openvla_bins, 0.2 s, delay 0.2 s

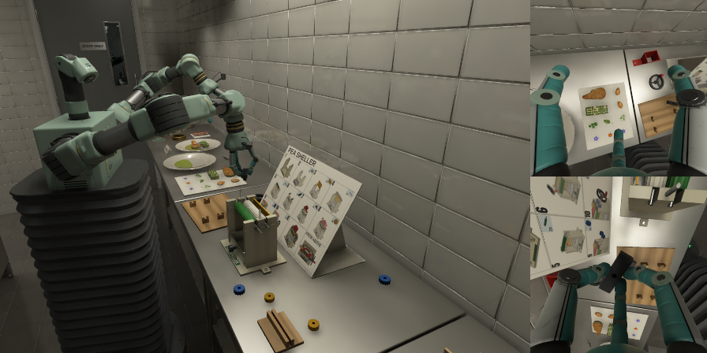R -78 -16 1174, 14 92 36, -99 12 7, 17, tips 0 -22 147, 10 9 144, -9 9 144. L -190 -308 1529, 59 76 28, 60 -17 -78, 142, tips 0 82 147, 71 -41 147, -71 -41 147. Base. Camera 618, -2 -93 -37

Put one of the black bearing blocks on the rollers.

138 139 86 128 171 146 3 128 128 128 128 128 128 128 128 128 128 128 128 128 128 128 255 128 128 128 128 128 128 128 128 128 128 128 128
